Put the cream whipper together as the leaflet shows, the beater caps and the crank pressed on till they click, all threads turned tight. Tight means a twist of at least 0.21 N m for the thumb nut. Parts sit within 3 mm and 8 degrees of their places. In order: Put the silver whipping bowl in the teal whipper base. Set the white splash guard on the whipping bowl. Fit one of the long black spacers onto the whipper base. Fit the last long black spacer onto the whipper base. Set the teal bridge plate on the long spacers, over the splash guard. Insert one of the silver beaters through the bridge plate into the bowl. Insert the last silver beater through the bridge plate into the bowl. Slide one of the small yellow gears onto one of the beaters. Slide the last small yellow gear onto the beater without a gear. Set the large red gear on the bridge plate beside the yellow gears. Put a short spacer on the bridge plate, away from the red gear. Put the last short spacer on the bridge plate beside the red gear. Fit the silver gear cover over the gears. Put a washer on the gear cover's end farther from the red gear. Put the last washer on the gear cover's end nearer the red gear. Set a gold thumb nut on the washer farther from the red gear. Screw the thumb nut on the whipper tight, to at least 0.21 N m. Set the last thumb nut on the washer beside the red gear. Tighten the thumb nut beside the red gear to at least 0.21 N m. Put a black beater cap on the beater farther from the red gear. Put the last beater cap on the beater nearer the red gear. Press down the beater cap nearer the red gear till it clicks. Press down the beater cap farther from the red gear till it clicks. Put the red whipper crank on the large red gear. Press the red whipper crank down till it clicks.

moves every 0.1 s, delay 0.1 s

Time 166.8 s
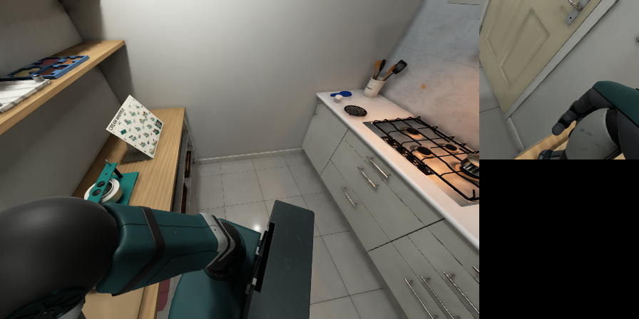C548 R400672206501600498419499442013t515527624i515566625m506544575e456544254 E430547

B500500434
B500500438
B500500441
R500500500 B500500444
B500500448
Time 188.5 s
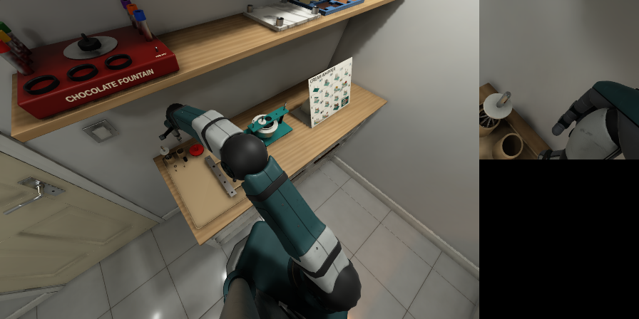C559 R419653371501600500431501573013t515527624i515566625m506544574e500573291 E526558

R461503485500495501500
R467502487500495501500
R474502490
R485501494500498501500
hold
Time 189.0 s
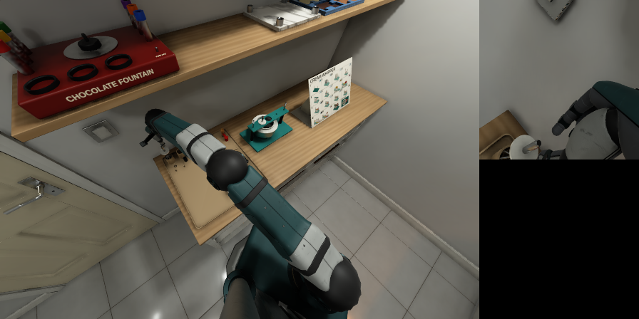C559 R402655364500600500426500567013t515527624i515566625m506544574e491586290 E526558

hold
hold
R500508500500500500500
R500516500
R500519500
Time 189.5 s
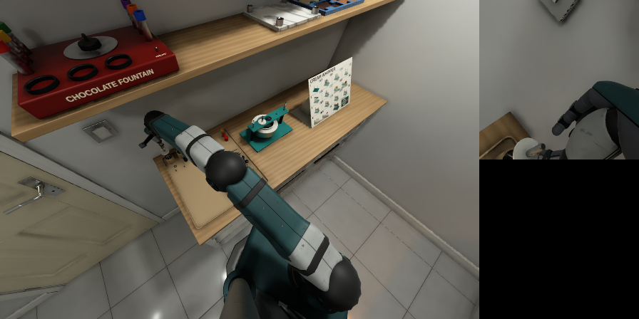C558 R401657364500600500425500567013t515527624i515566625m506544574e490587290 E526558

R500517500
R501514500
R501511501
R501506501
hold
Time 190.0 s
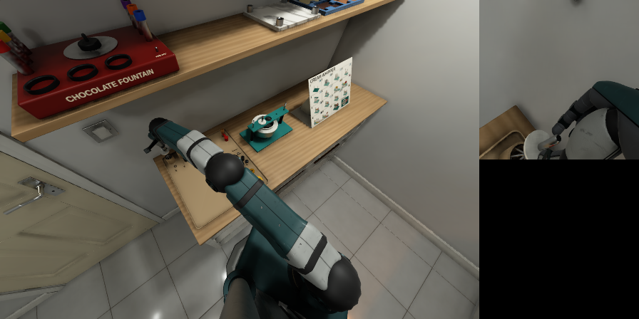C559 R401665364500600500426500567013t515527624i515566625m506544574e489591290 E526558

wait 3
R500500499
Rt500505500i500496500
hold
Rt500505500i500495500
Rt499504500i500495500
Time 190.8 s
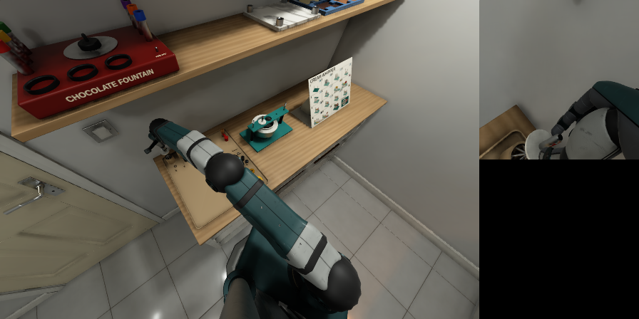C559 R401665364500600500425500567008t515531624i515563625m506544574e489591290 E526558

Rt500504500i501495500
Rt500504500i501495500
Rt500504500i501495500
Ri500498500
Rt500505498i500495498
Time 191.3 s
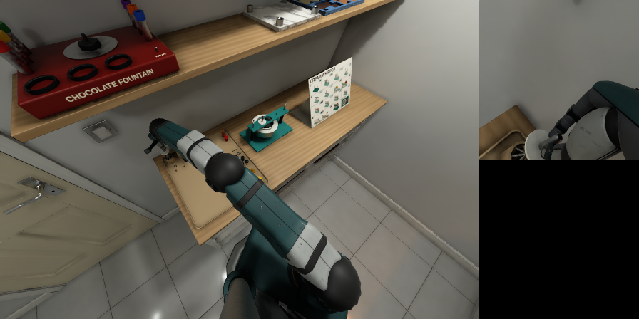C559 R401665364500600500425500567000t515535625i516557626m506544574e489591290 E526558

R500500500t501511496i502489496m500500497
Rt502515494i503485493
Rm500500497
Rt501515495i502485494m500500497
Rm500500497
Rm500500497
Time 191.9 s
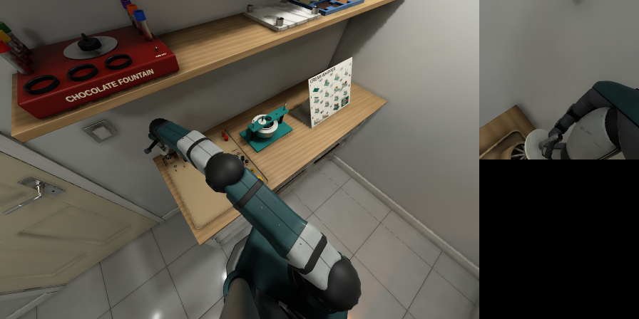C559 R401665364500600500425500567000t515537624i517556625m506544570e489591290 E526558

hold
Rt502515495m500500497
hold
hold
R500487500m500500497
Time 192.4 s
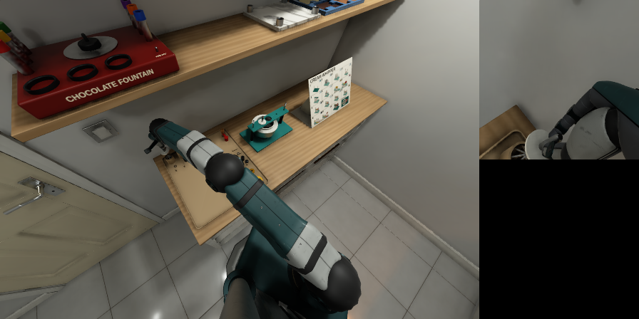C559 R401665364500600500425500567000t515537624i516556625m507544566e489591290 E526558

R501473500
R504460499
R510456499500501500500
R527463499500502500500
R544473498500504500500
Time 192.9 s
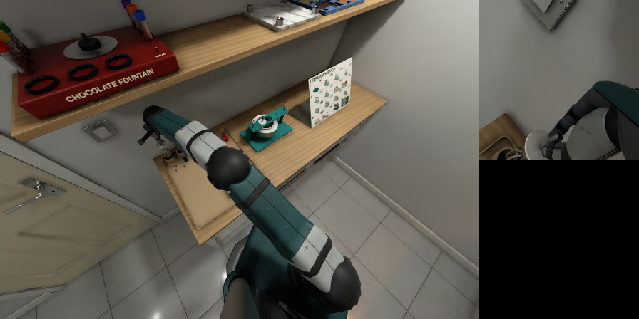C559 R404648364500600500426499567000t515537624i516556625m507544563e492583289 E526558

R554479497500505500500
R555481497499506499500
R554482498499506499500
R554482498499506499500
R555482498499507499500
